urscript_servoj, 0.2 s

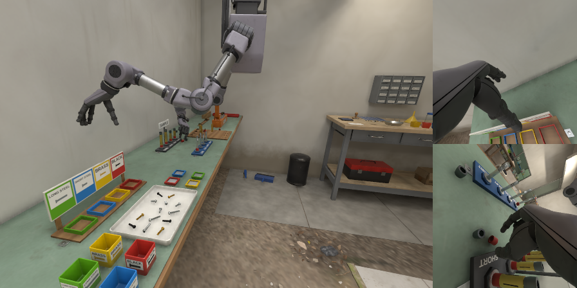R joints 13 15 68 59 -100 -145, 402 -259 32, 25 34 -91, -68 73 9, 21, tips 15 22 125, 23 71 126, 5 44 74, -11 40 66, -27 37 60. L joints 25 25 91 25 -79 1, 592 425 282, 0 0 -100, -100 0 0, 96, tips 15 12 123, 26 -105 124, 5 -106 125, -16 -106 122, -40 -102 103. Torso joints 647. Base. Camera 110 1223 464, 2 -95 -31, -100 -3 2
servoj([0.2334, 0.2603, 1.1792, 1.0330, -1.7513, -2.5287]) # right
rq_move(200) # right
set_thumb([0.015, 0.022, 0.125]) # right
set_index([0.023, 0.071, 0.126]) # right
set_middle([0.005, 0.044, 0.074]) # right
set_ring([-0.011, 0.040, 0.066]) # right
set_little([-0.027, 0.037, 0.060]) # right
servoj([0.4286, 0.4330, 1.5941, 0.4312, -1.3748, 0.0101]) # left
rq_move(0) # left
set_thumb([0.015, 0.012, 0.123]) # left
set_index([0.026, -0.105, 0.124]) # left
set_middle([0.005, -0.106, 0.125]) # left
set_ring([-0.016, -0.106, 0.122]) # left
set_little([-0.040, -0.102, 0.103]) # left
set_torso([0.647])
set_base([0.000, 0.000, 0.0000])

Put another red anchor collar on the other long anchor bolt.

servoj([0.2571, 0.2432, 1.1001, 0.9971, -1.7232, -2.5841]) # right
rq_move(228) # right
set_thumb([0.015, 0.030, 0.125]) # right
set_index([0.022, 0.063, 0.126]) # right
set_middle([0.005, 0.043, 0.074]) # right
